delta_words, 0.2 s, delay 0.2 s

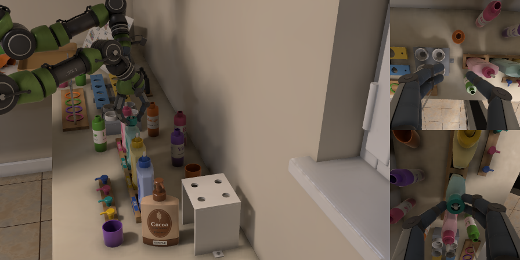R -198 631 1324, -2 100 -3, -86 -3 -51, 25, tips 0 -22 145, 12 20 147, -12 21 146. L -235 571 1546, 10 99 3, 21 1 -98, 41, tips 0 30 146, 12 -29 147, -12 -29 147. Base. Camera 812, 0 45 89, 100 0 0

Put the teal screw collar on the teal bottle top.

R down 15 tipaway 0 close 15t500510497i500491497m500493498 L right 0 open 1t500500500i500500500m500500500 B500500500
